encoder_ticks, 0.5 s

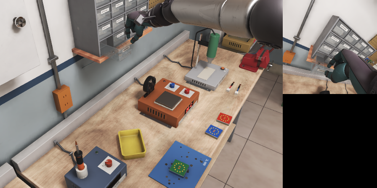R joints -45 64 -73 92 104 22 -44, 722 -36 477, 35 -10 -93, 84 -40 36, 3, tips 15 34 124, 16 59 125, 6 44 74, -10 40 66, -21 39 59. Torso joints 927. Camera 312 734 901, 33 -71 -62, -90 -44 2
1533,2774,1217,3090,3233,2297,1552,3,15,34,124,16,59,125,6,44,74,-10,40,66,-21,39,59,927

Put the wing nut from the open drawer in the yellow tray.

1613,2799,1239,3010,3205,2357,1517,3,14,34,125,15,59,125,6,44,74,-10,40,66,-21,39,59,927
